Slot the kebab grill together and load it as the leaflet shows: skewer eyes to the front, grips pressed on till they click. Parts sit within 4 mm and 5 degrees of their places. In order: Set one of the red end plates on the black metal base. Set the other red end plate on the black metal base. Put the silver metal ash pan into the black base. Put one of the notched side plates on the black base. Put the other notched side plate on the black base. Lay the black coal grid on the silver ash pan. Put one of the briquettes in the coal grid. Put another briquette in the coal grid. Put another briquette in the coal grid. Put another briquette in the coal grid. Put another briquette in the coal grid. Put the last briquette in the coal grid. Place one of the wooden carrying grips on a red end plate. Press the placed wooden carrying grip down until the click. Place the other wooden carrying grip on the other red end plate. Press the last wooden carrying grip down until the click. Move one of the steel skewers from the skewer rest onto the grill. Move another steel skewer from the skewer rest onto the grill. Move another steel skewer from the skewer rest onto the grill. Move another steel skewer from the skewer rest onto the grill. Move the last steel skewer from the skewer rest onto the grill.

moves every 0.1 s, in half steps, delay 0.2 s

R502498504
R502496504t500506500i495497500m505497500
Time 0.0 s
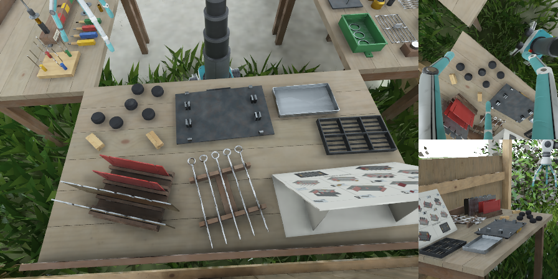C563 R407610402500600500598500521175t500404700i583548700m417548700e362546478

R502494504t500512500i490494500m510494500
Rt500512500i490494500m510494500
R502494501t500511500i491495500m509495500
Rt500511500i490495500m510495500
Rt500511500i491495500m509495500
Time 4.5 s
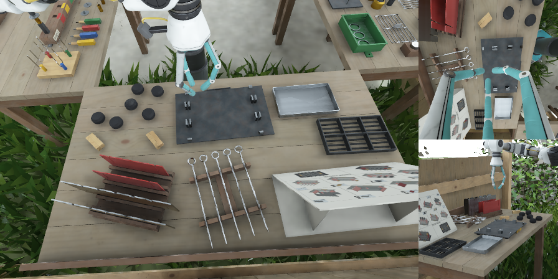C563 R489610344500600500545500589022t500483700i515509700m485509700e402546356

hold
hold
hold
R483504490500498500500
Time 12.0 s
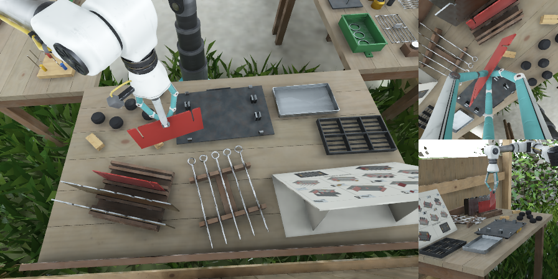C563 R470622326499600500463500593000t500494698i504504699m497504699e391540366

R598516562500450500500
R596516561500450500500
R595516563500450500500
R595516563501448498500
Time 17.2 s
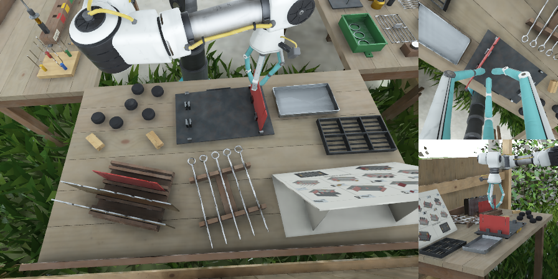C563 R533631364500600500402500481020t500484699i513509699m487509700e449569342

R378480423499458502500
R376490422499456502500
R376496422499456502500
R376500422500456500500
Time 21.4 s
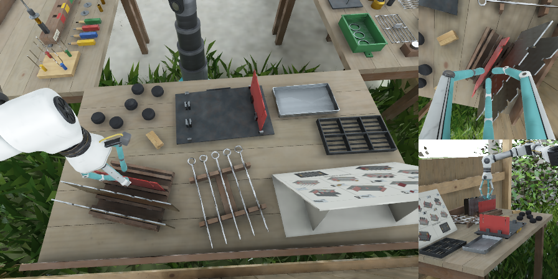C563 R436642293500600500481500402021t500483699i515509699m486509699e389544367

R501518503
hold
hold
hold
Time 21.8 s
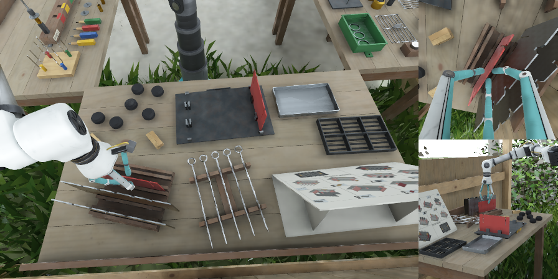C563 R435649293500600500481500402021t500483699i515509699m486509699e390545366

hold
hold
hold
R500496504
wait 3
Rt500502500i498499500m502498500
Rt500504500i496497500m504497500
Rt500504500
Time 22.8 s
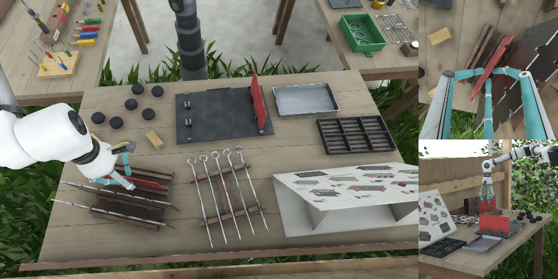C563 R435649293500600500481500402021t500483699i515509699m486509699e390545366

Rt500504500i496497500m504497500
Rt500504500i496498500m504497500
Rt500504500i496498500m504498500
Rt500504500i496498500m504498500
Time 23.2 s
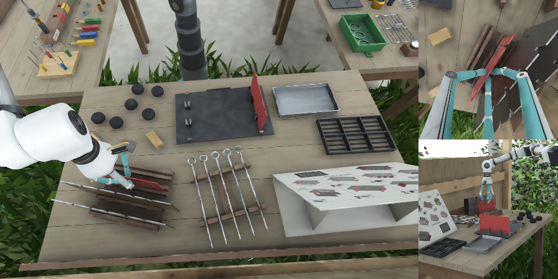C563 R435649293500600500481500402009t500488699i510505699m491505699e390545366

Rt500499500i496498500m504497500
Rt500499500i496497500m500499500
Rt500506498i494496497m506496497
Rt500519493i480488489m521488489
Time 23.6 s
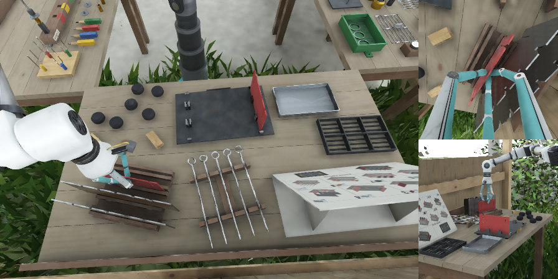C563 R435649293500600500481500402003t500489700i506504700m494503700e390545366

Rt500529487i468481480m534481480
R501494503t500531485i465479477m537479477
R501480503i465479478
R501462503
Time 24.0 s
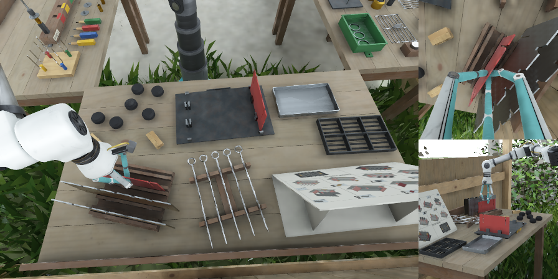C563 R435650293500600500481500402000t500493698i503503698m496503699e390545366

R501436505500502500500t500528487
R504418509500504500500
R509408519500510500500
R516412532500516500500e485488517
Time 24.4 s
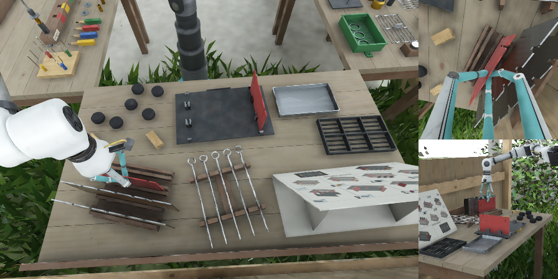C563 R435645293500600500481500402000t500493698i503503698m496503699e389545366

R526426550500524500500
R536440565500532500500
R544458579500540500500
R549472589500546500500
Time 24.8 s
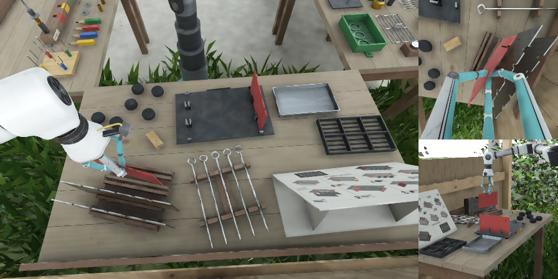C563 R438633298500600500472500404000t500493698i503503698m496503699e386541370

R554484594500548500500
R554494597500550500500e489490514
R554502597501550498500
R554508597501550498500
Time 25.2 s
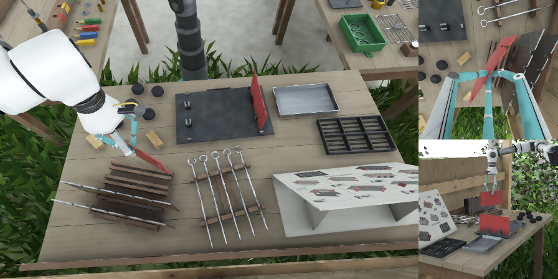C563 R445629311500600499450499413000t500493698i503503698m496503699e383538374

R553510596501550498500
R554512597501550498500
R554512597502550501500e507500492
R555512595502550501500
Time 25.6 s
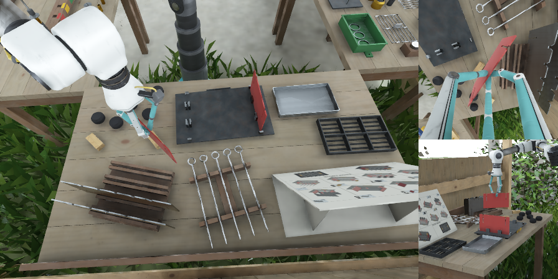C563 R454631326500600499429499430000t500493698i503503698m496503699e382536376

R555514595500550500500
R555512595501550498500
R553512596501550498500
R553512596501548498500e521514475
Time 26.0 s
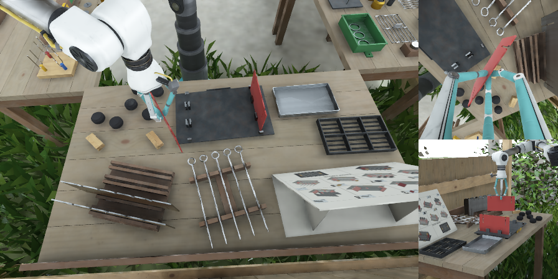C563 R462634340499600499413499451000t500493698i503503698m496503699e383535375

R551512590501546498500
R546510583500542500500
R537508568500536500500
R527504553502526501500
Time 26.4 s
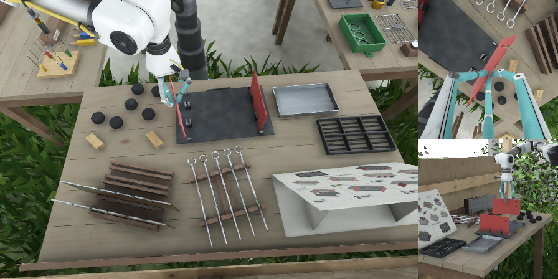C563 R470636354500600499403500475000t500493698i503503698m496503699e386536371

R517500533502516501500
hold
R504496509500504500500
hold
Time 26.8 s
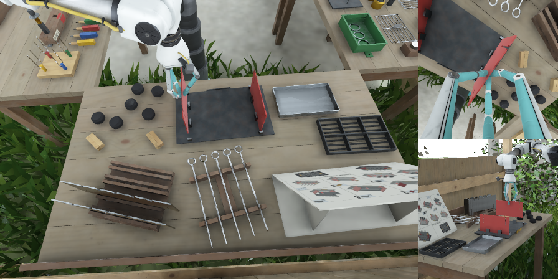C563 R474638362499600500401499489000t500493698i503503698m496503699e390538367

hold
hold
R499510502500498500500
R497526501500496500500
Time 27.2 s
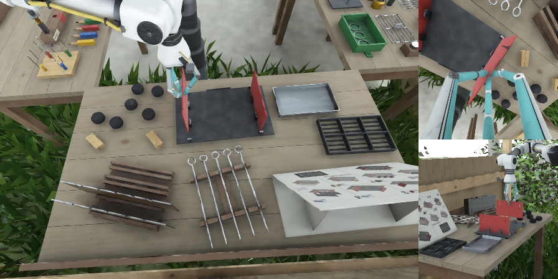C563 R475638362499600500401499490000t500493698i503503698m496503699e390539366

R497538501
R499542502
R501542503498498499500
R502540504
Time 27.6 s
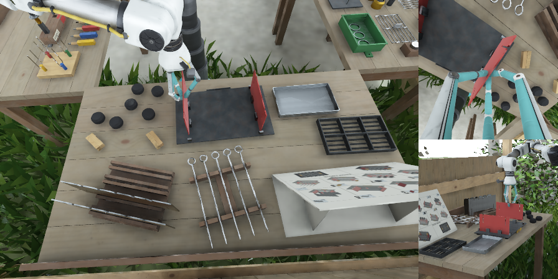C563 R474642362499600500401499488000t500493698i503503698m496503699e391539366

R503528502
hold
hold
hold
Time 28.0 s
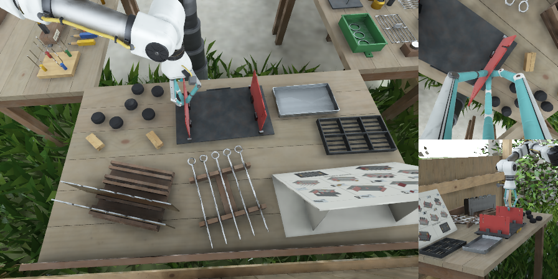C563 R475649362500600500401500488000t500493698i503503698m496503699e393540363

hold
R501498503t500515494i482489491m519489491
R501494503t500499500i500500501m500500501
R501480503i501500500m499500500
R501460503t500499500i501500500m499500500
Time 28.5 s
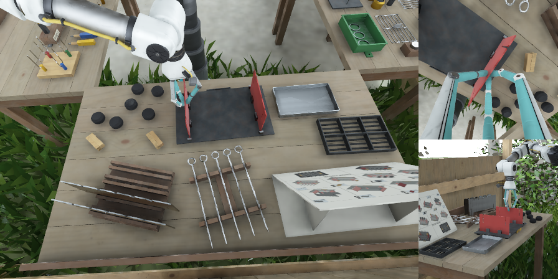C563 R475649362500600499401500488000t500493698i503504699m496503699e394541363

R502434504t500499500i501500499m499500499e479494520
R509412505t500498499i501501499m499501499
R524404507t500491500i510505499m491505499
R542406511t500485501i515508500m486508500
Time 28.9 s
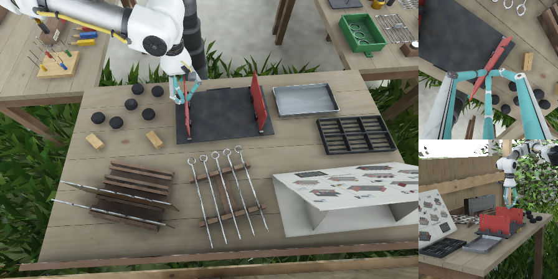C563 R475643362500600499401500488004t500490699i505505699m493504699e392540364

R569420513t500482501i517509501m484509501
R596436515t500487501i513506501m488506501
R620456517501502498500t500495500
R636474522t500499500
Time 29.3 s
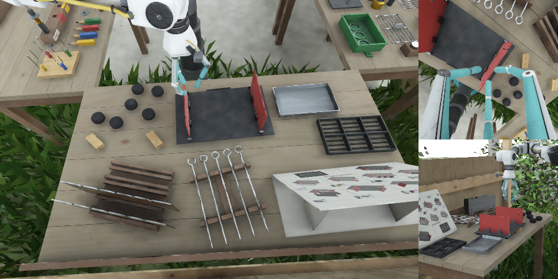C563 R482629363500600499401500488041t500471699i522514699m478514699e393541363

R642490523
R645502525
R645510525
R645518525499502497500
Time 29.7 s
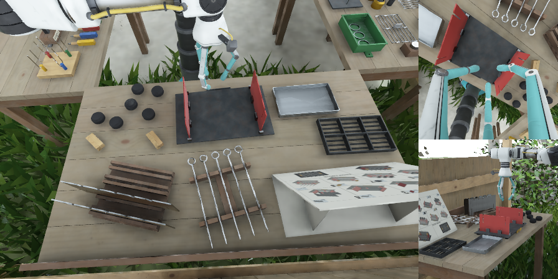C563 R502626366501600500401501489049t500469699i527515699m474515700e412552350

R644524524e651564475
R641528525
R641532525499502497500
R641534525
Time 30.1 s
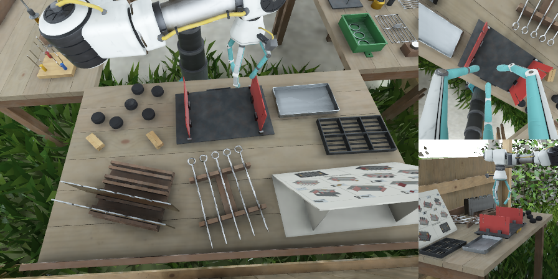C563 R525629369501600500401501489049t500469699i527515699m474515700e438566342

R642536523499502497500
R639536524
R639536524
R639536524499502497500
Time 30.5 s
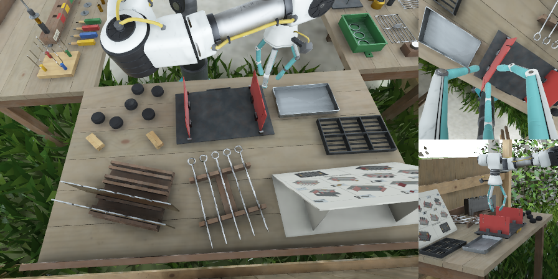C563 R547634372501600501400501490049t500469699i527515699m474515700e461574343

R639536524
R637538523
R638536521
R637536523498502496500
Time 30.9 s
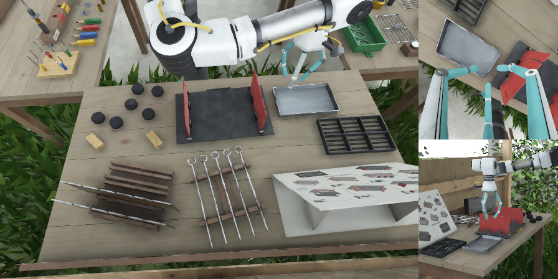C563 R569640376501600501400502491049t500469699i527515699m473515700e482579348

R631534522
R620532522
R599524517
R574518513
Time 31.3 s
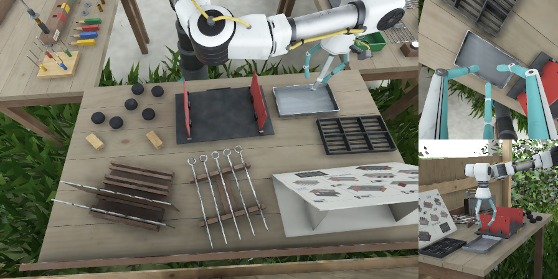C563 R591647379502600501400502492049t500469699i527515699m473515700e501581357

R543510509499500497500
R522504506
hold
R501498503499500497500
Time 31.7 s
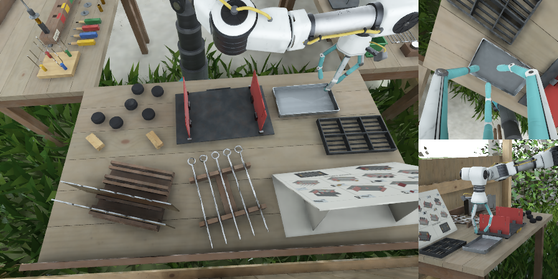C563 R603650380503600500400503492049t500469699i527515699m473515700e512581365

hold
hold
hold
Rt500502500i512507500m488507500
